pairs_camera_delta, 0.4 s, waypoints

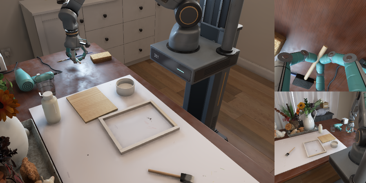R -318 -157 1288, 0 81 58, -85 31 -43, 5, tips 0 -16 132, 7 3 132, -6 4 132. Camera 676, 0 -81 -58

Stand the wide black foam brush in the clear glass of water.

position x=-32 y=-3 z=-102 rotation rx=-16.3 ry=+13.0 rz=+7.2 grip=-5 thumb thumb_x=+0 thumb_y=+6 thumb_z=-3 index index_x=-8 index_y=-4 index_z=-6 middle middle_x=+8 middle_y=-5 middle_z=-6
